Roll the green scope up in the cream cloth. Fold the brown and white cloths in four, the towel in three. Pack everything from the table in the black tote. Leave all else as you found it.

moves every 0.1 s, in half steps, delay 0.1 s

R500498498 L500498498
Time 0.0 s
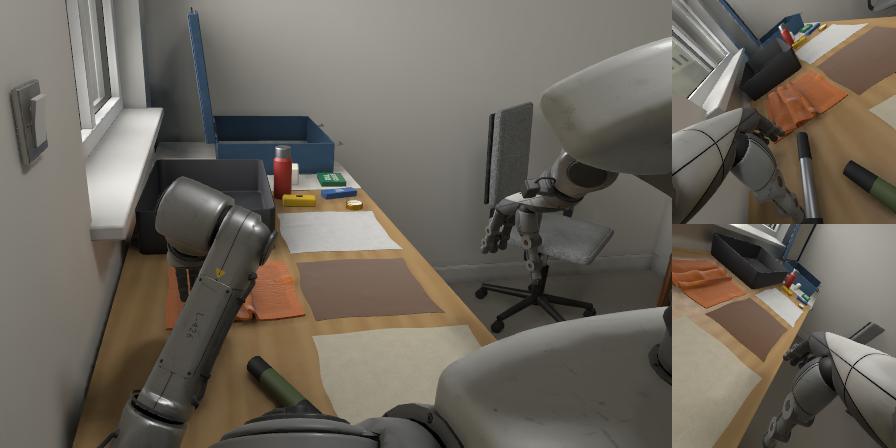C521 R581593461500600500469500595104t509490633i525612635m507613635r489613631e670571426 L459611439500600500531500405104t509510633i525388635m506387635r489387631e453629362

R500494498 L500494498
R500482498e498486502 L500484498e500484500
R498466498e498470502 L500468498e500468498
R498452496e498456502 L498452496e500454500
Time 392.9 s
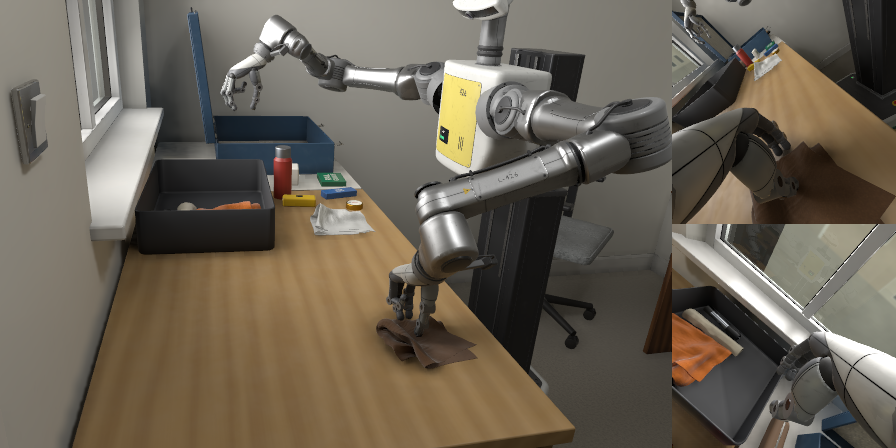C521 R438567659500600500406500466039t514523634i526578635m507578635r489543571e504551739 L546634478500600501536501407042t514478634i525420635m507420636r489457571e625540471

L502504502
L502504502
L502506502
Lt500499501i500502500m500501500
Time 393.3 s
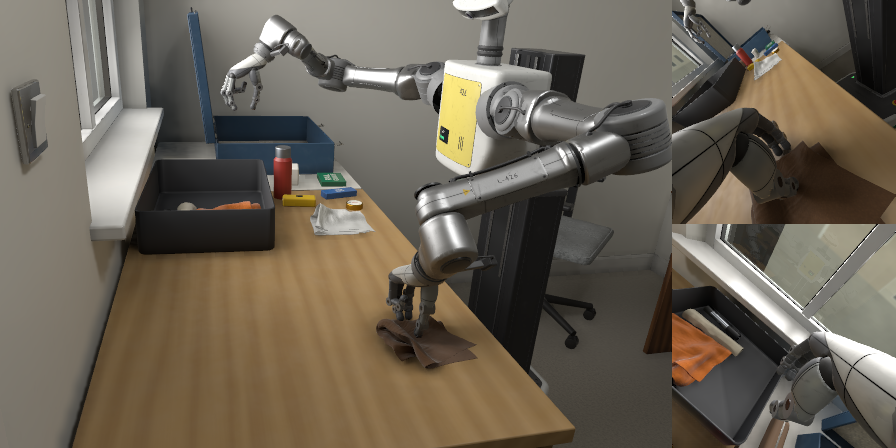C521 R438567659500600500406500466039t514523634i526578635m507578635r489543571e504551739 L546634478500600500536500407042t514478634i525420635m507420636r489457571e625541471

L502504500500500500500t500497500m500503499
L502504498t501491499i500504499m500505498r500500498
L504504498t501483496i499508498m500509497r500500497
L504502498t500500501i500501500m500500501r500500501
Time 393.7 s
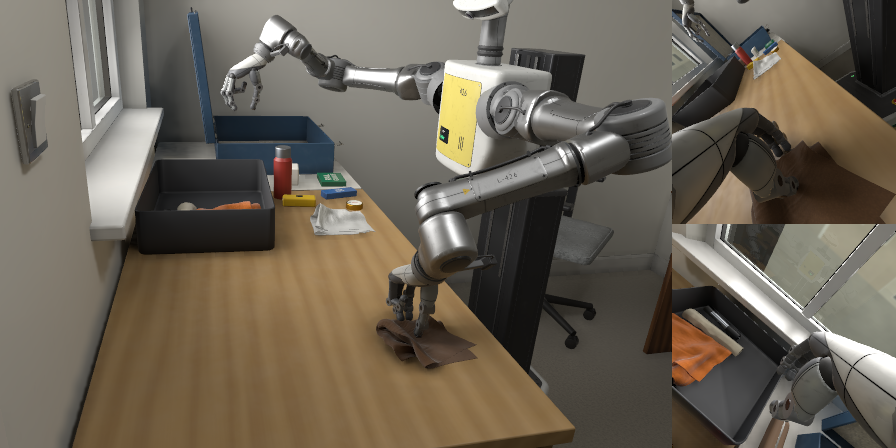C521 R438567659500600500406500466039t514523634i526578635m507578635r489543571e504551739 L546634477500600500537500407038t514477634i525422635m507423635r489457571e625541471

Lt499503501i500500501m500499501r500500502
L504502500t499497500i500502500m500502500r500500501
L504502498t501484496i499509498m500509497r500500497
L504502496t502476493i499513497m499513496
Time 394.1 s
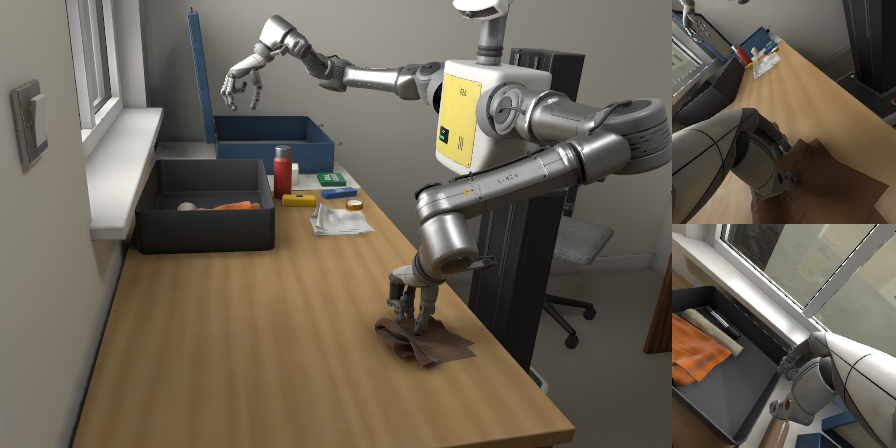C521 R438567659500600500406500466039t514523634i526578635m507578635r489543571e504551739 L546634477500600500536500407028t515470633i525425635m507426635r489457571e625541471

Lt501479493i499511498m499511497r500500497
L502500498t500489496r500500497
Lt499497499i500505499m500504499r500500497
L502502498t498500501i500504500m500503501r500500497
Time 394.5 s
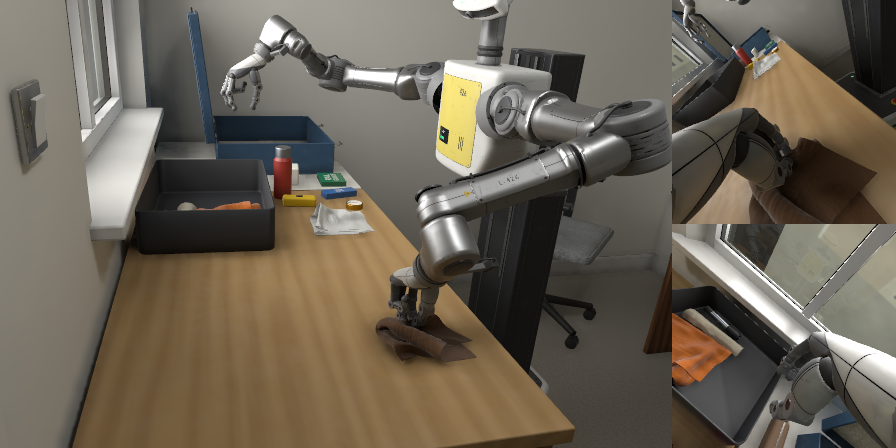C521 R438567659500600500406500466039t514523634i526578635m507578635r489543571e504551739 L547634476500600500536500407000t519452629i524435634m506437632r489457567e625541471

L504502498t498502502i500503500m500502501r500499497
L504504496t498502502r500499497
L504504496t498503502r500499497
L504502496t499503501m501501500r500499498
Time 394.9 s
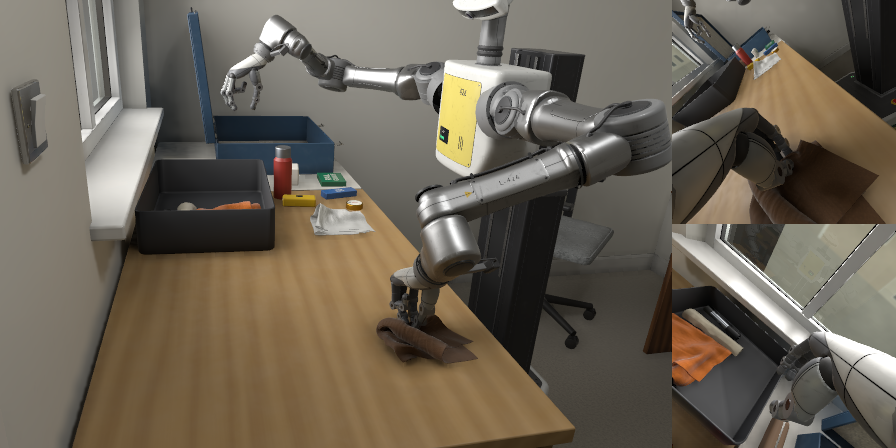C521 R438567659500600500406500466039t514523634i526578635m507578635r489543571e504551739 L547634476500600501536501407000t518454631i525436634m506438633r489456563e625541471

L504502496t499503501r500499499
L504504496t499500500i500502500m500502500r500498500
L504504496t500493498i500505499m499505499r500499500
L504502496t501485494i499509497m499508496
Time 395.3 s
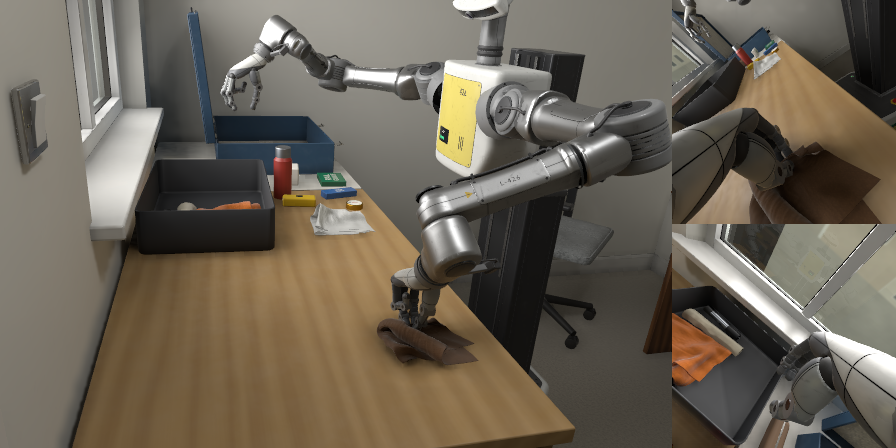C521 R438567659500600500406500466039t514523634i526578635m507578635r489543571e504551739 L547634475500600501537500407001t518455631i525437634m507438634r489454561e625541471

L504502496t501482492i498511496m500510495
L504504496t501482492
L504504496t501482492r500500499
L504502496t501482492i499512496m499510496
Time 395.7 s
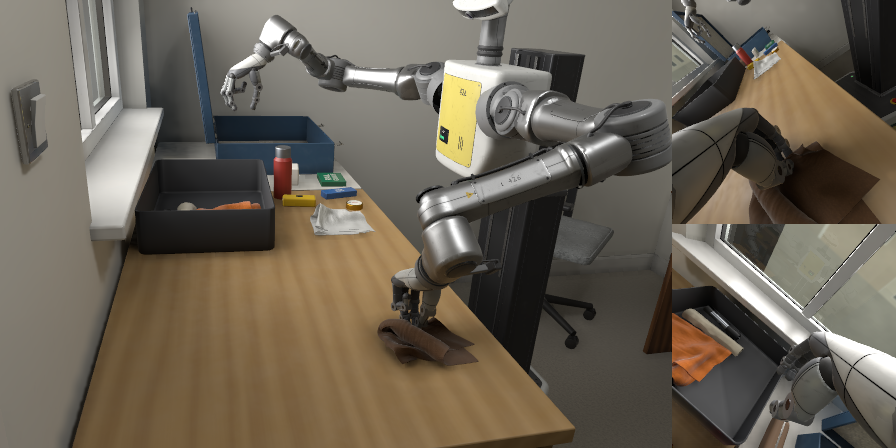C521 R438567659500600500406500466039t514523634i526578635m507578635r489543571e504551739 L547634475500600501537500407000t518454631i525437634m507440633r489454561e625541471

L504502496t501482492
L504504496t501482492
Lt501481492i498513496m498511495
Lt501481492
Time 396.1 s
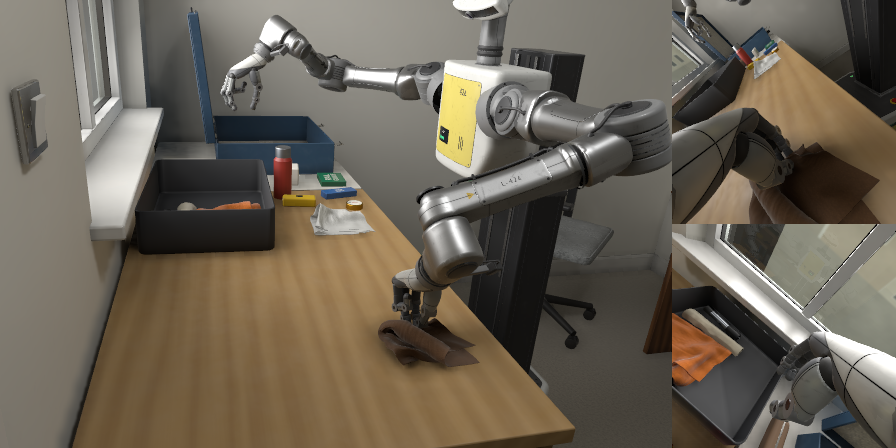C521 R438567659500600500406500466039t514523634i526578635m507578635r489543571e504551739 L547634474500600501537501407000t518454631i526437634m507440634r489454560e625541471

Lt502480492m499511495
Lt502480491m500511495
L504504500t502479491i497513495
Lt502479491m500512494
Lt502479491
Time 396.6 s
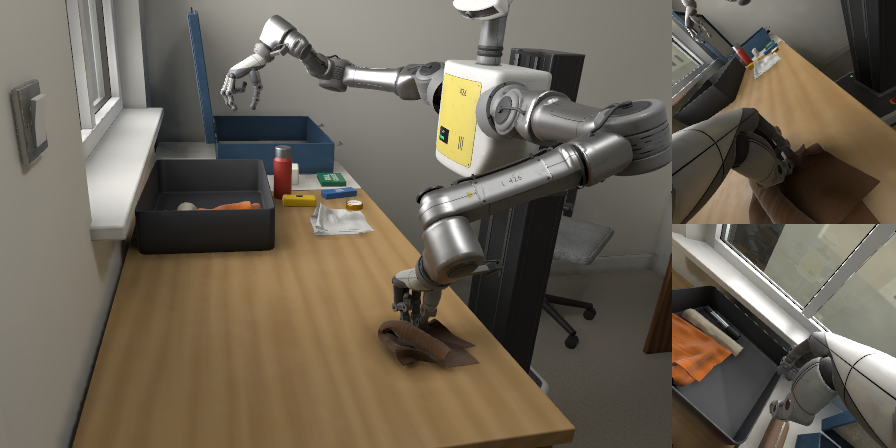C521 R438567659500600500406500466039t514523634i526578635m507578635r489543571e504551739 L547634474500600501537500407000t518454632i525438635m506440634r489454560e625541471

L504504500t502479490i498514495
Lt502479490
Lt502479490
Lt502479490
Lt502479490m498513494
L504502500t502479490
L504498500498500500500t502478490
L504490500496500500500t502478490i497515494
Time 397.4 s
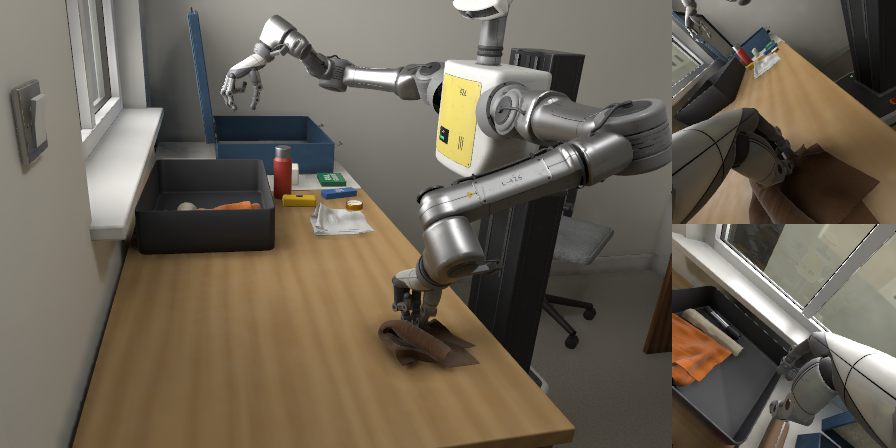C521 R438567659500600500406500466039t514523634i526578635m507578635r489543571e504551739 L547634474500600500537500407000t518454632i526438635m507441635r489454560e625541471

L504480500496500500500t502478490
L502472502496500498500t502478490
L502468502494498497500t502478490
L502468504t502478490
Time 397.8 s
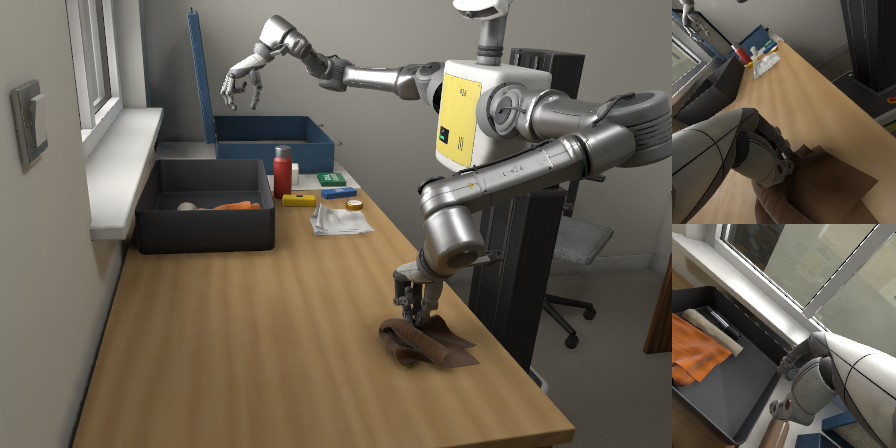C521 R438567659500600501406500466039t514523634i526578635m507578635r489543571e504551739 L548630474501600498537497407000t518454632i525438635m507441635r489454560e626538471

L502468504494500499500t502478490
L500468502t502478490
L500468502496500498500t502478490
L500466502496500498500t502478490
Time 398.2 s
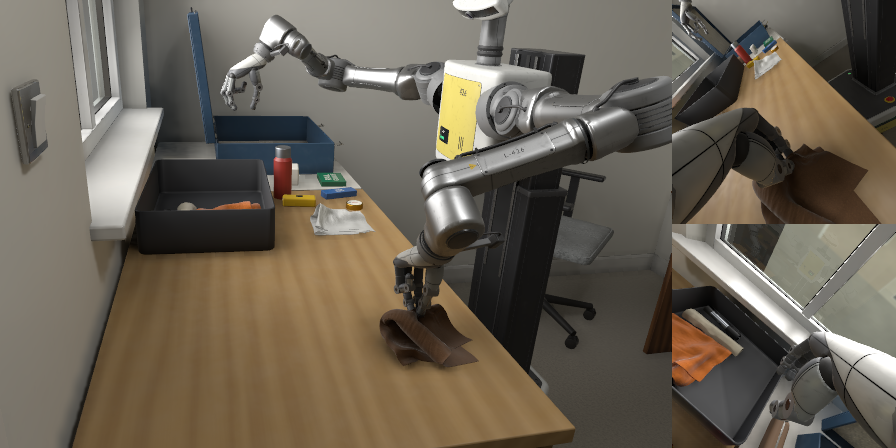C521 R438567659500600500406500466039t514523634i526578635m507578635r489543571e504551739 L548624474502600494537494407000t518454632i525438635m507441635r489454560e626532472

L502466502494500497500t502478490
L502468502t502478490
L502468504496500498500t502478490
L502468504496500498500t502478490
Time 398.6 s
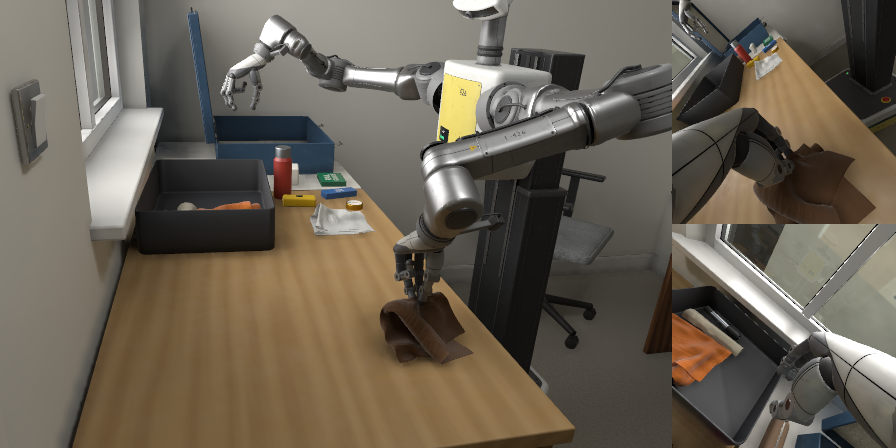C521 R438567659500600500406500466039t514523634i526578635m507578635r489543571e504551739 L547618474504600491537490408000t518454632i525438635m507441635r489454560e627528473

L502468502494500499500t502478490
L502468502496500500500t502478490
L502468502496500500500t502478490
L502468502496500498500t502478490
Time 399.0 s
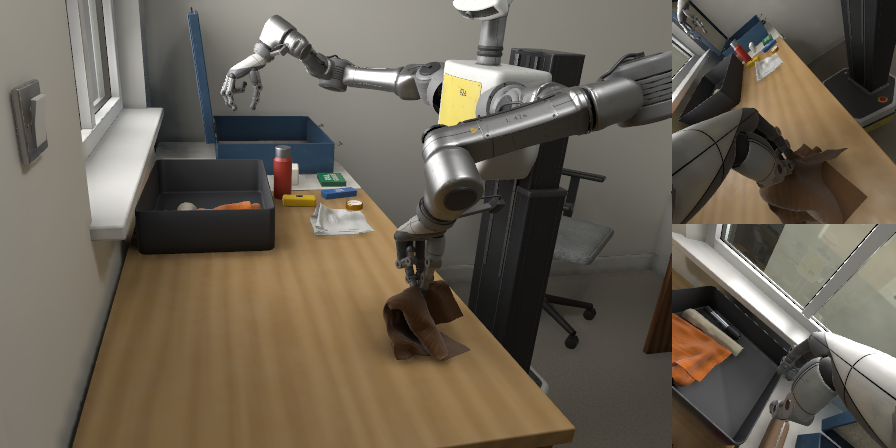C521 R438567659500600501406500466039t514523634i526578635m507578635r489543571e504551739 L548611474505599488537487408000t518454632i525438635m507441635r489454560e628523475

L502468502496500498500t502478490
L502468502496500498500t502478490
L502472504496500500500t502478490
L502476504t502478490
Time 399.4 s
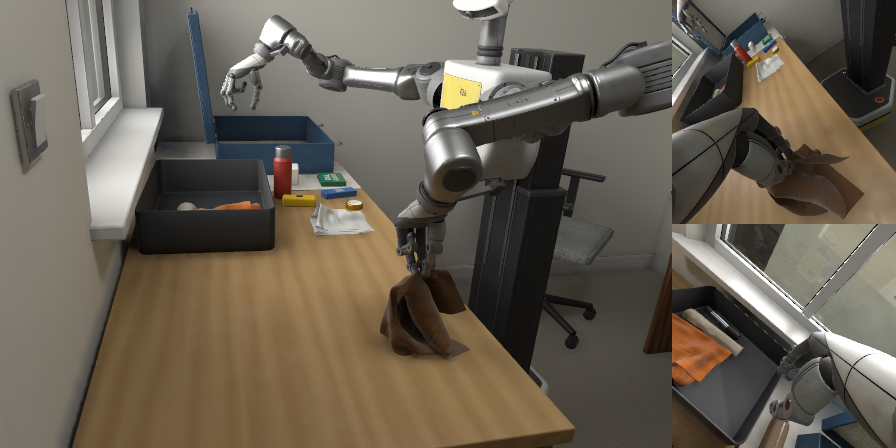C521 R438567659500600501406500466039t514523634i526578635m507578635r489543571e504551739 L548605474506599485537484408000t518454632i525438635m507441635r489454560e628519476

L502480502498500500500t502478490
L502486500t502478490
L502492500t502478490
Lt502478490
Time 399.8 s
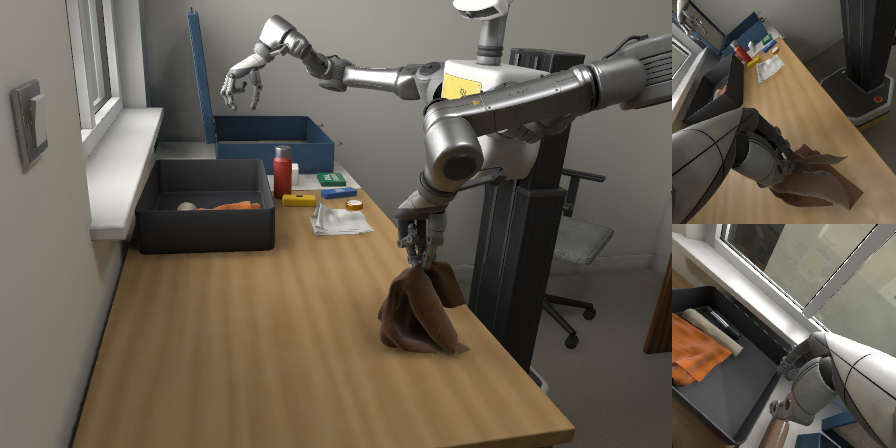C521 R438567659500600500406500466039t514523634i526578635m507578635r489543571e504551739 L548602474506598484537483409000t518454632i525438635m507441635r489454560e629517477

Lt502478490
L502498502t502478490
Lt502478490
Lt502478490
Lt502478490
L500488504t502478490
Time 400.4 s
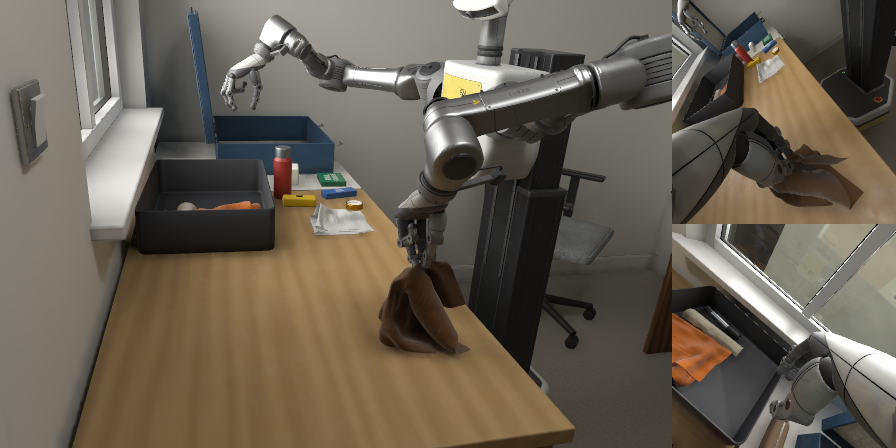C521 R438567659500600500406500466039t514523634i526578635m507578635r489543571e504551739 L547602474506599484537483409000t518454632i525438635m507441635r489454560e629517477

L496476504502500500500t502478490
L493462505504500500500t502478490
L489456505506500503500t502478490
L487450507506500503500t502478490
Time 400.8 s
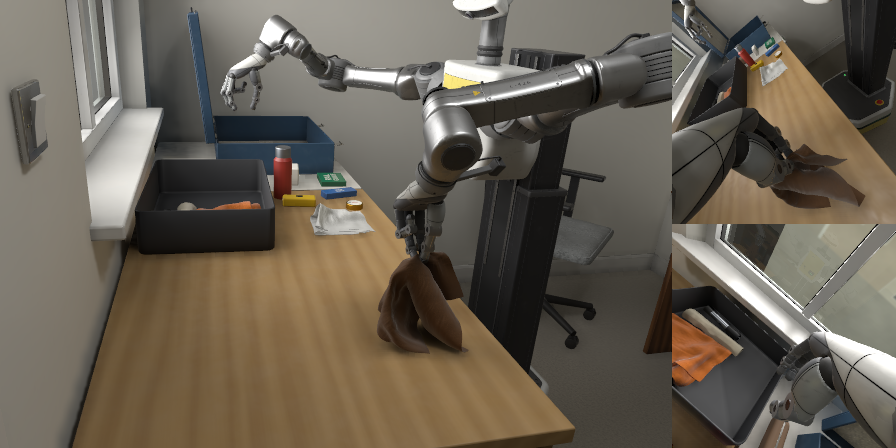C521 R438567659500600500406500466039t514523634i526578635m507578635r489543571e504551739 L546597475506599486537485408000t518454632i525438635m507441635r489454560e629516477

L483446506506500503500t502478490
L481448508506500503500t502478490
L477448508506500503500t502478490
L473454509506500503500t502478490
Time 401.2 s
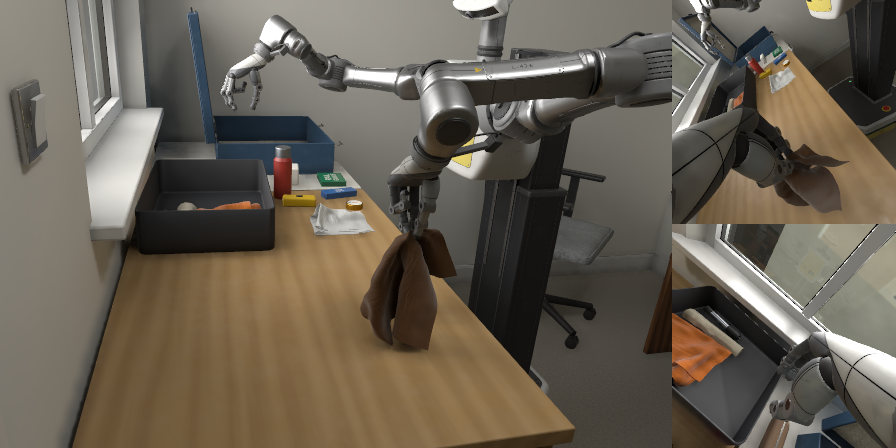C521 R438567659500600500406500466039t514523634i526578635m507578635r489543571e504551739 L542586476504599490537489408000t518454632i525438635m507441635r489454560e628516477

L467456511506500503500t502478490
L463462512506500501500t502478490
L460464514504502500500t502478490
L456468516504502502500t502478490
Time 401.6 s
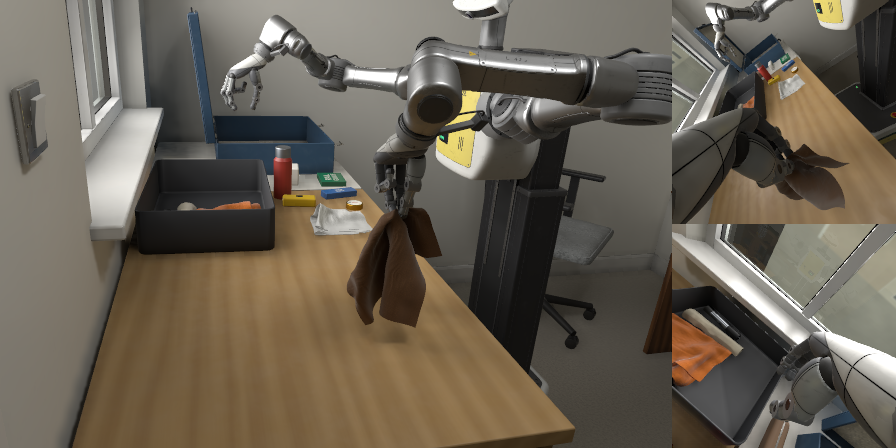C521 R438567659500600500406500466039t514523634i526578635m507578635r489543571e504551739 L535578478503600494537493407000t518454632i525438635m507441635r489454560e625523474

L456470514t502478490
L454474516504500502500t502478490
L454476516t502478490
L452478515502502500500t502478490
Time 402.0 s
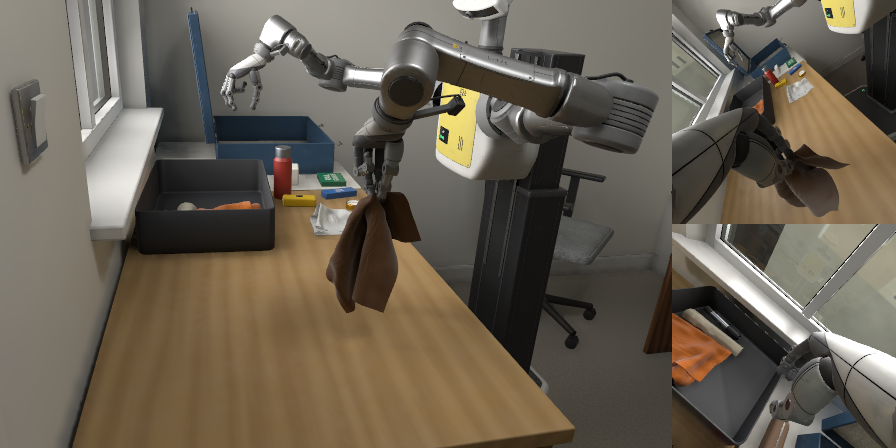C521 R438567659500600501406500466039t514523634i526578635m507578635r489543571e504551739 L525572480502600497536496407000t518454632i525438635m507441635r489454560e615533471

L450480515502502500500t502478490
L450482517t502478490
L450482515502502502500t502478490
L450484515t502478490
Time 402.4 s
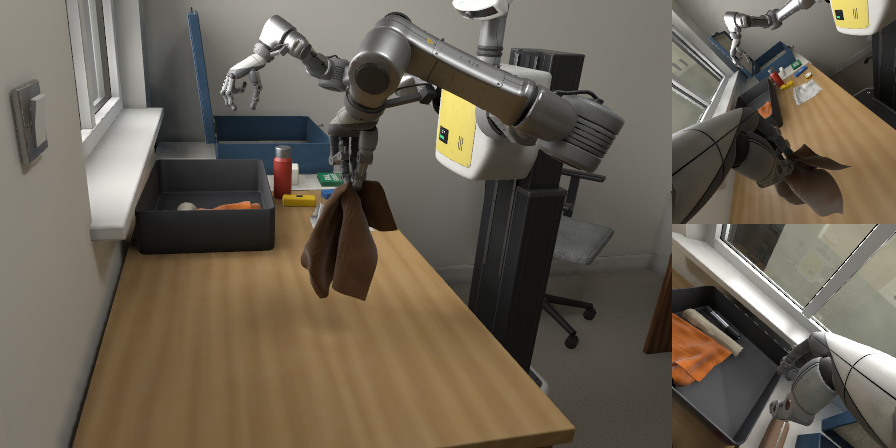C521 R438567659500600501406500466039t514523634i526578635m507578635r489543571e504551739 L514569483502600498535498406000t518454632i525438635m507441635r489454560e603540470

L450488515t502478490
L448488517500502502500t502478490e439512512
L448490515t502478490e438508514
L448492517t502478490e438510516
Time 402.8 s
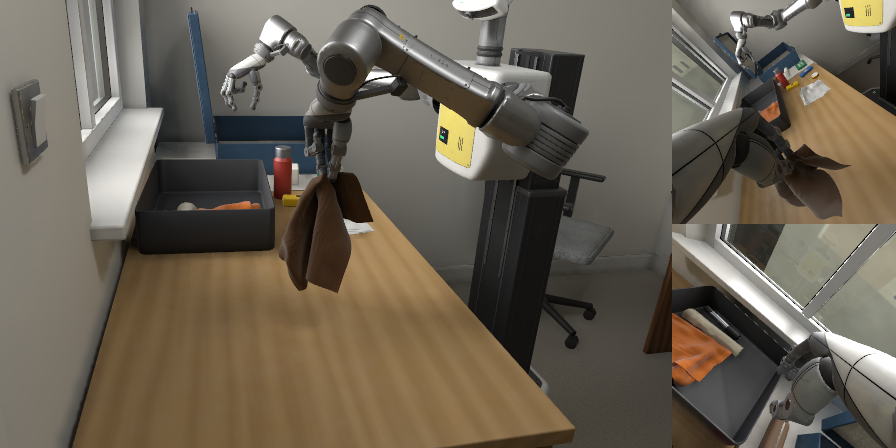C521 R438567659500600501406500466039t514523634i526578635m507578635r489543571e504551739 L503566486501600499534499406000t518454632i525438635m507441635r489454560e590543472

L450492515500502500500t502478490e434506517
L454494514t502478490
L461496512500502502500t502478490
L471498511t502478490
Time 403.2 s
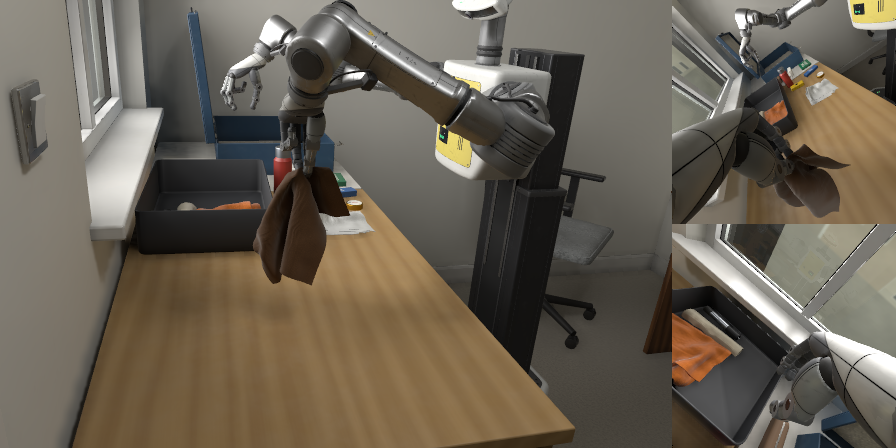C521 R438567659500600500406500466039t514523634i526578635m507578635r489543571e504551739 L493565488501600499533499405000t518454632i525438635m507441635r489454560e578544475

L479498508t502478490
L489498505t502478490
Lt502478490
Lt502478490
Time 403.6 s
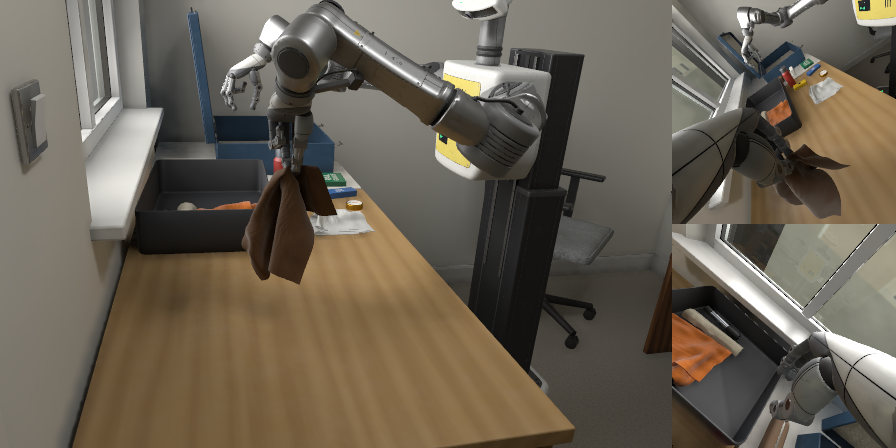C521 R438567659500600500406500466039t514523634i526578635m507578635r489543571e504551739 L488565490500600499532499405000t518454632i525438635m507441635r489454560e573545477

Lt502478490
Lt502478490
Lt502478490
Lt502478490
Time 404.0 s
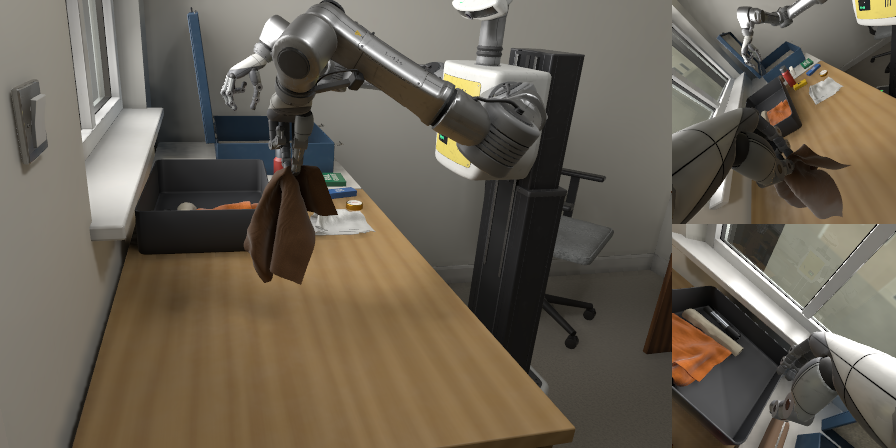C521 R438567659500600500406500466039t514523634i526578635m507578635r489543571e504551739 L488565490500600499532499405000t518454632i525438635m507441635r489454560e573545477

Lt502478490
Lt502478490
Lt502478490
Lt502478490
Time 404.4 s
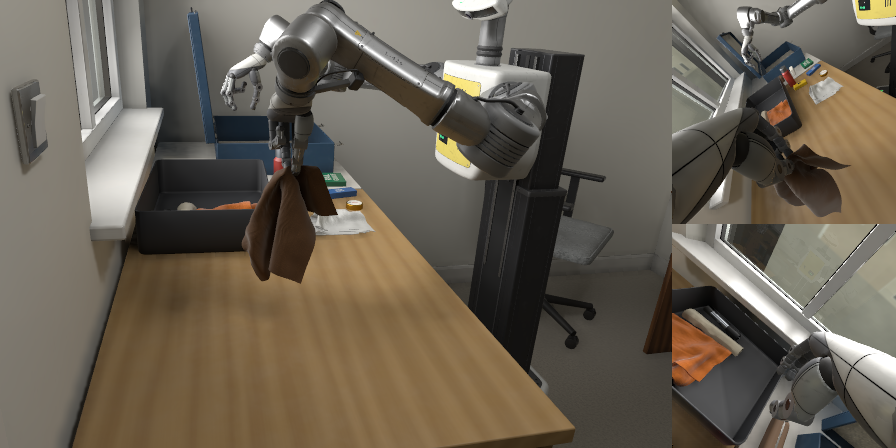C521 R438567659500600500406500466039t514523634i526578635m507578635r489543571e504551739 L488565490500600499532499405000t518454632i525438635m507441635r489454560e573545477

Lt502478490
Lt502478490
Lt502478490
L502498502t502478490
L502498504t502478490 B500501500
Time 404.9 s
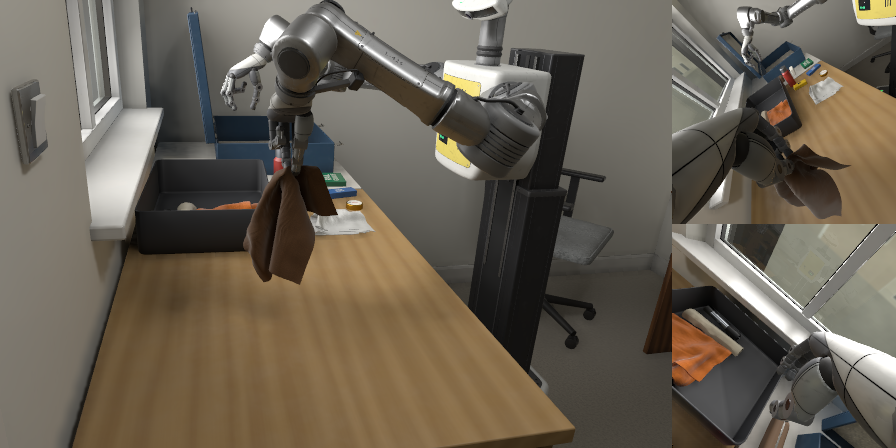C521 R438567659500600500406500466039t514523634i526578635m507578635r489543571e504551739 L488565490500600499532499405000t518454632i525438635m507441635r489454560e573545477

L501498506t502478490 B500502500
L501498508t502478490 B500503500
L499498508t502478490 B500504500
L499498510t502478490 B500505500
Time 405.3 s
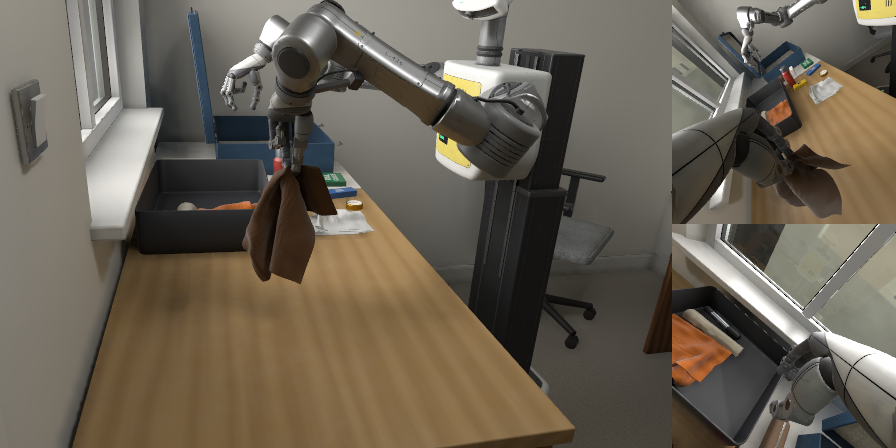C521 R438567658500600500406500466039t514523634i526578635m507578635r489543571e504551738 L488565490500600499532499405000t518454632i525438635m507441635r489454560e573545476

L499498512t502478490 B500506500
L498498516t502478490 B500507500
L498498518t502478490 B500508500
L498498518t502478490 B500508500
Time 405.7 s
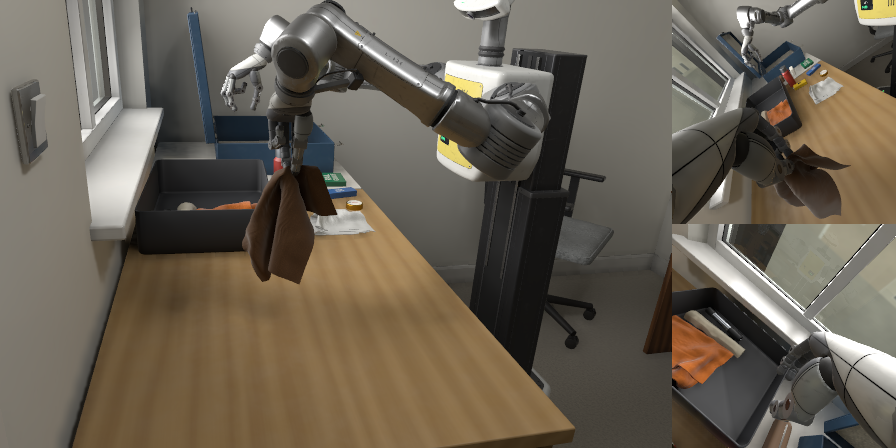C521 R439567656500600500406500466039t514523634i526578635m507578635r489543571e505551736 L488565490500600499532499405000t518454632i525438635m507441635r489454560e573545474

L498498518t502478490 B500509500
L498498522t502478490 B500510500
L498498524t502478490 B500511500
L498498524t502478490 B500512500
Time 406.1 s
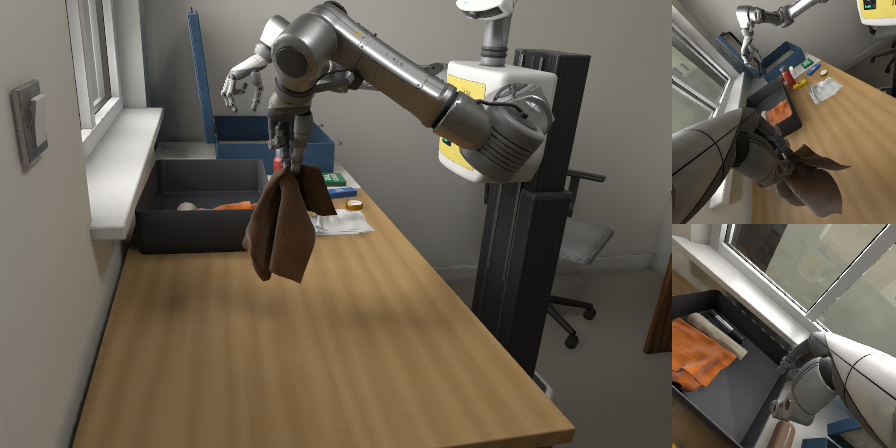C521 R440567652500600500406500466039t514523634i526578635m507578635r489543571e506551732 L488565490500600499532499405000t518454632i525438635m507441635r489454560e573546471

L498498524t502478490 B500513500
L495498526t502478490 B500514500
L495498528t502478490 B500514500
L495498530t502478490 B500514500
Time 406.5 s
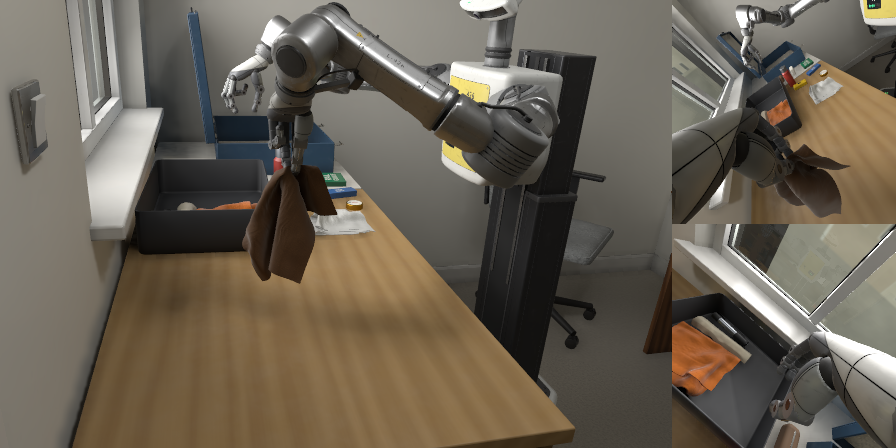C521 R441567647500600500406500466039t514523634i526578635m507578635r489543571e507551727 L488565490500600499532499405000t518454632i525438635m507441635r489454560e573546466

L495498532t502478490 B500515500
L495498534t502478490 B500516500
L495498534t502478490 B500516499
L495498532t502478490 B500517500
